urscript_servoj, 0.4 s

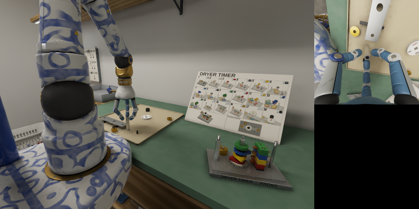R joints -62 8 -44 137 10 37 30, 335 105 76, 0 1 -100, 95 -33 0, 27, tips 0 -21 146, 18 11 146, -18 11 146. Torso joints 523. Base. Camera -96 -367 320, 79 55 -29, 57 -82 0
servoj([-1.0899, 0.1365, -0.7681, 2.3986, 0.1725, 0.6488, 0.5199])
rq_move(207)
set_thumb([0.000, -0.021, 0.146])
set_index([0.018, 0.011, 0.146])
set_middle([-0.018, 0.011, 0.146])
set_torso([0.523])
set_base([0.000, 0.000, 0.0000])

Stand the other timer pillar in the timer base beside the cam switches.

servoj([-1.0897, 0.1369, -0.7673, 2.3996, 0.1736, 0.6460, 0.5191])
rq_move(216)
set_thumb([0.000, -0.018, 0.146])
set_index([0.015, 0.009, 0.146])
set_middle([-0.015, 0.009, 0.146])
set_base([0.000, 0.000, -0.0001])
